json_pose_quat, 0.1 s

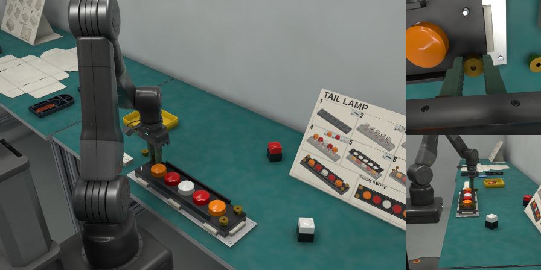R 374 174 54, 0 0 -100, 6 100 0, 23. Base. Camera -335 -735 902, 60 58 -55, 69 -73 -2
{"arm": {"position": [0.374, 0.174, 0.054], "rotation": [0.001, -0.031, -1.000, 0.000], "gripper": 0.023}, "base": [0.000, 0.000, 0.000]}

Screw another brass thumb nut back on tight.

{"arm": {"position": [0.373, 0.174, 0.054], "rotation": [0.001, -0.259, -0.966, 0.000], "gripper": 0.000}}
